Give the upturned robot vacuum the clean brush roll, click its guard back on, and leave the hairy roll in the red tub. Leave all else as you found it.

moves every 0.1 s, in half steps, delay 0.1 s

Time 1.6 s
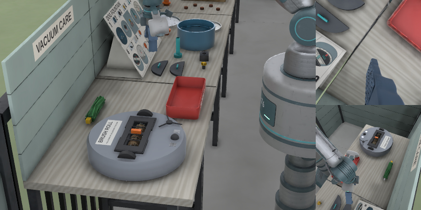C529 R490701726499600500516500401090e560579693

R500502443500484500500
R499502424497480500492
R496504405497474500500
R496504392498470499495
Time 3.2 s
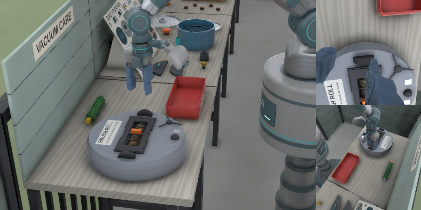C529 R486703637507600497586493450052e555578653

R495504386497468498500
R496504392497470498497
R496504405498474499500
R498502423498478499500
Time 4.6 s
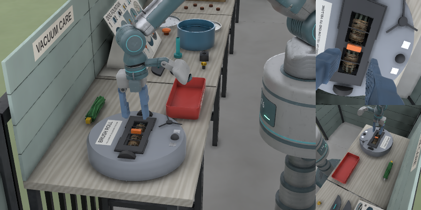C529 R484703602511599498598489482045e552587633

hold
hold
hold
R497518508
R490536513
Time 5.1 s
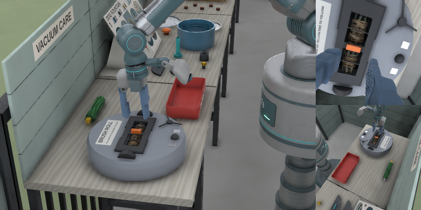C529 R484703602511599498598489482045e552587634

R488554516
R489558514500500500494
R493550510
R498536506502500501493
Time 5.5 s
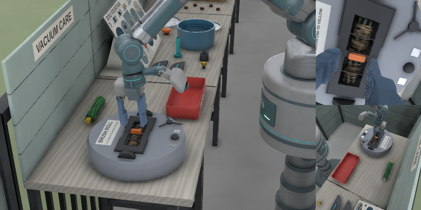C529 R482713605511599498598489482045e547593633

R499524504
R500516503
R499512502500500500481
hold
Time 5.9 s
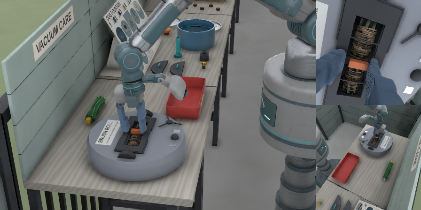C529 R481718605511599499598489482038e545596633

hold
hold
hold
hold
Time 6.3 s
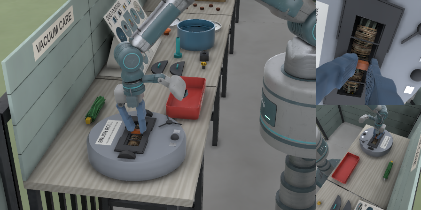C529 R481718605511599499598489482019e545596633

R503502500500502500500
R506494499500502500524
R507492498
hold
R506500502
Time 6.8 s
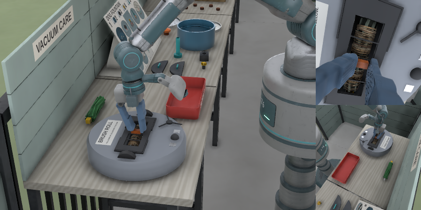C529 R482717605511599499598489481019e546595633

R502506504500500500505
R500512503
R499514502
R499512502
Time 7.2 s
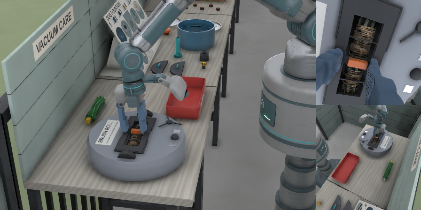C529 R482718605511599499598489481043e545596633

R499510502
hold
hold
R500504503499500502490
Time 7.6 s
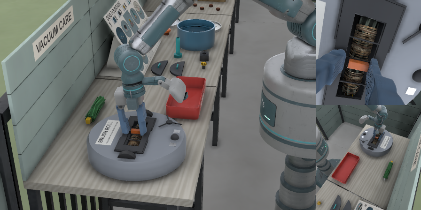C529 R482720605511599499598489481038e545597632

R500504503499500502490
R500504503498500499488
hold
R502504501500500500500
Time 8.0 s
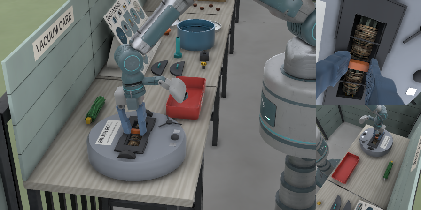C529 R481720605510599498598489481031e545597633

hold
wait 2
R502496501
R500486503
R500476503
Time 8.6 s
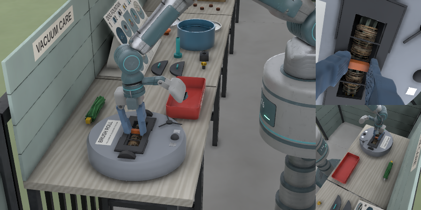C529 R481720605511599498598489481030e545597633

R502468501
R503476502
R502480501
R502488501
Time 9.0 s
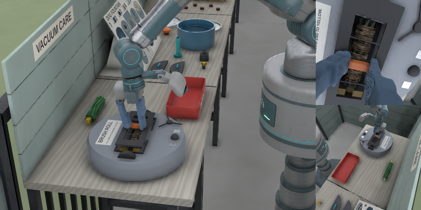C529 R481714605510599498598489481030e546594633

hold
hold
R482502507
R457502510
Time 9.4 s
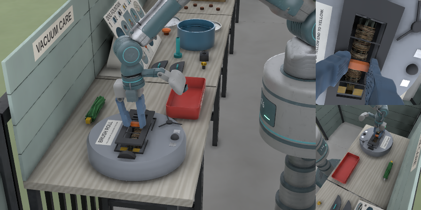C529 R481713605511599498598489481030e547593633

R428504516
R411506518
R416516519
R434524515502500501500
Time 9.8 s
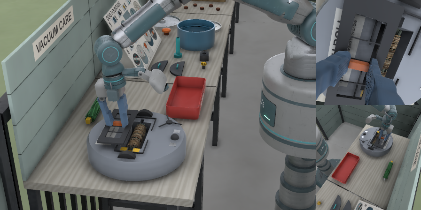C529 R465714608512599498597488481030e539604635

R464526508
R490524503
R502514501
R503506500499500502510
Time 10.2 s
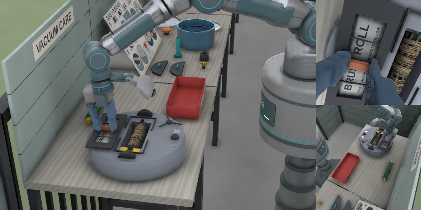C529 R458719609511599499597489481030e534615635

R502502501499500502506
R503500502500500500500
R503500502
hold
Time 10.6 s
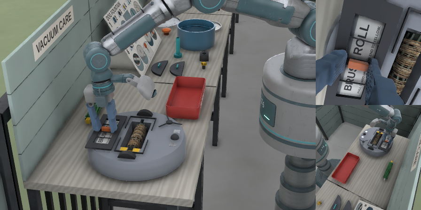C529 R458719609511599499598489481036e534615635

hold
hold
R504482501
R509462502
R516446502507500500500
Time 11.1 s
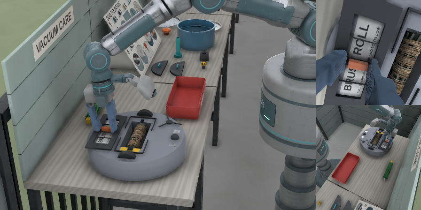C529 R458718609511599499597489481036e534614635

R529444502517500500500
R547458498531498498500
R565478496543498500496
R572488497548498499500
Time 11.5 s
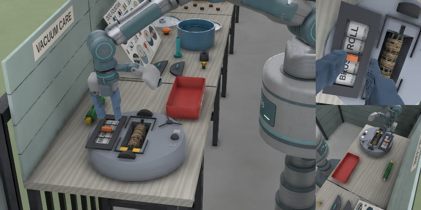C529 R464707609511599511598492480036e539606632

R570486500548498499493
R559488502541498498500
R547492500534496498500
R534494501524498498500
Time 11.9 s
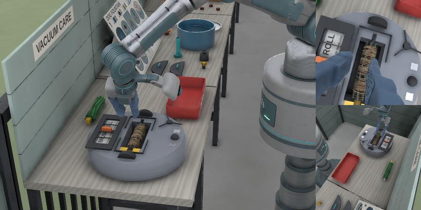C529 R478705608510590542598498479028e546603621

R524496501516498499500
R515498504
hold
hold
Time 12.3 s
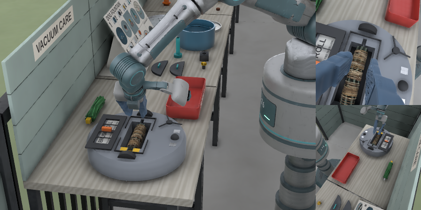C529 R483704608510584553598501481028e548603617

hold
R502516501504500498500
R502532501509500494500
R500552500512500491500
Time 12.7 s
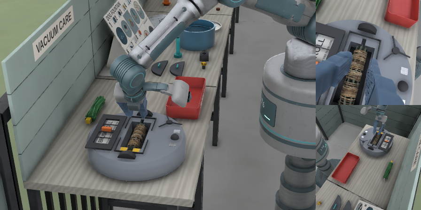C529 R483706608511583555598500481028e548604616

R500560500513500492500
R503558502512500494500
R503548502508500496500
R502534501
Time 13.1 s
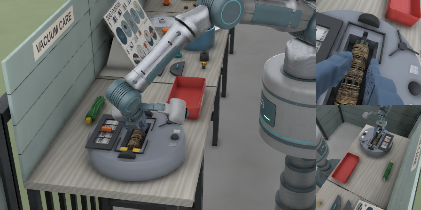C529 R483717608516577562598496481028e543619612

R502524501
R500516503
R500512503
R500510503
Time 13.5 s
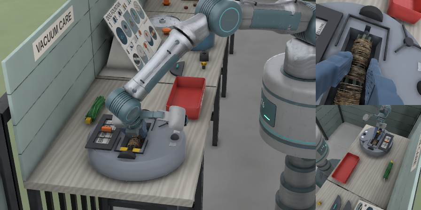C529 R483722608516576563598496481028e542624611

R500512503
hold
R500512503500500500490
hold
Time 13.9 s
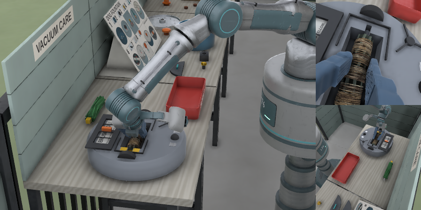C529 R482723608516576563598496480028e542625611

hold
R502510504
hold
hold
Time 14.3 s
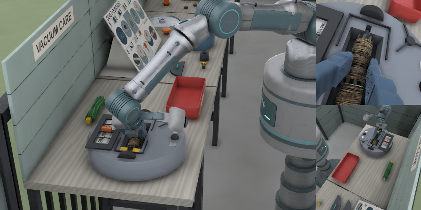C529 R482723608515576563598497480027e542626610

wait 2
R503502502501500508500
R503494502504500518500
R503484502504500515500
R500474503501500508500
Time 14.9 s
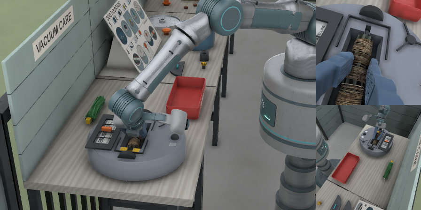C529 R482722608511576564598503479025e543622610

R502464504
R500460503
R500472503500500500504
hold
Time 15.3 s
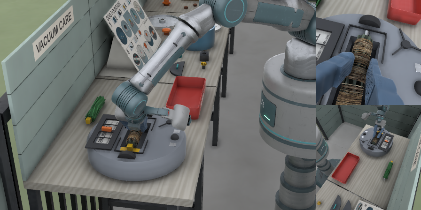C529 R482716608508576564598507479025e545616610

hold
hold
hold
hold
R502482501
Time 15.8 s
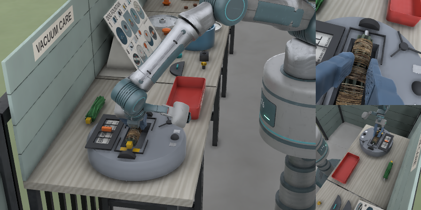C529 R482714608508576565598507479025e545616611

R504462505501500498500
R514450525
R529454552
R543470580
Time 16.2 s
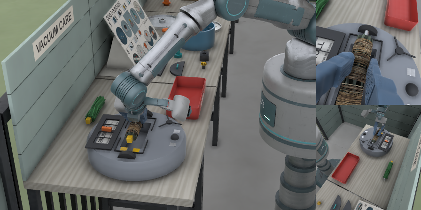C529 R483708609509575565598507479025e547611612

R555490596
R559500604
R558500603
R556500605
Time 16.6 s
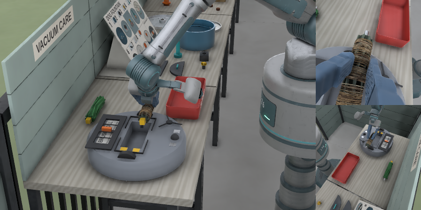C529 R493704628508576565598507479025e552594622

R558500606
R559500604
R558500603
R558502603500500500500
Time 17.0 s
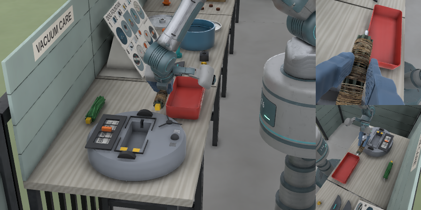C529 R505704651509576565598507479025e556583633

R556506602
R554512598
R550516593
R546522585
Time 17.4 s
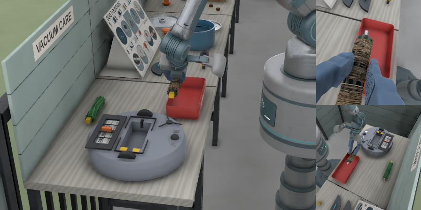C529 R517705673508576565598507479025e560576644

R542526574
R532524557
R523516540
R513508520
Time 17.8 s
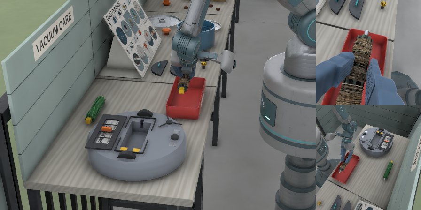C529 R525710689509576565598507479025e559575653

hold
hold
hold
hold
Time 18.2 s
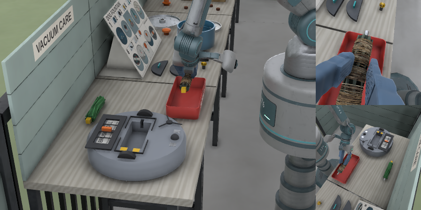C529 R527711691509576565598507479025e558575654

hold
R501502498
hold
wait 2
R504518498
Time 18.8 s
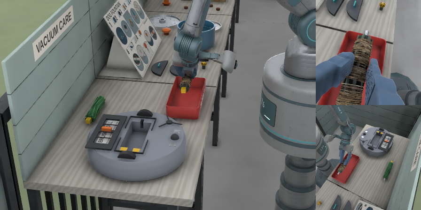C529 R526711691509576565598507479025e558575654

R505538496499498502500
R505560496
R504570498
R503562500
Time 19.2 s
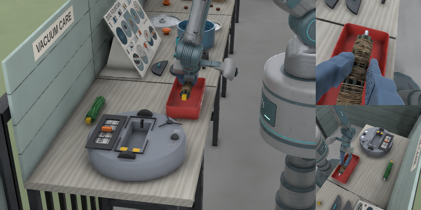C529 R527720690508576565598507480025e553580653

R500546500
R503530500
R503522500
R503512500
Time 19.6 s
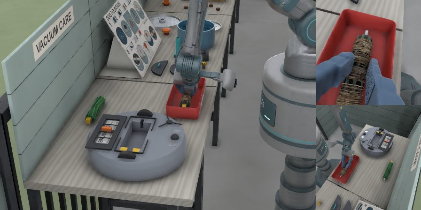C529 R527729690508576565598507480025e546588652

R502506501500500500511
hold
hold
hold
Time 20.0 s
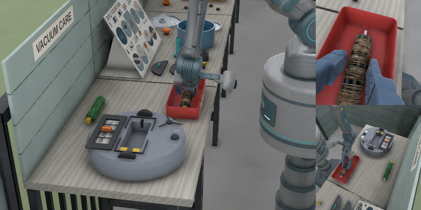C529 R527730690508576565598507480036e545590652

R501500498
hold
hold
hold
R506486499
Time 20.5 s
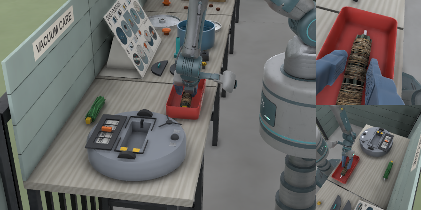C529 R527730690508576565598507480036e545590652

R507466498
R506438499
R496420499
R466424495498500499500
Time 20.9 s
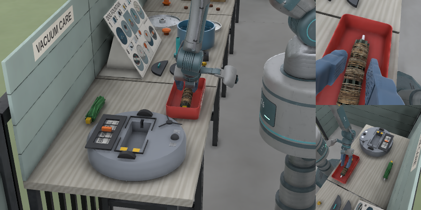C529 R527723690508576565598507480036e550583652

R433440490497500498500
R404468485497500498500
R390490480496500499500
R386502479496500499500
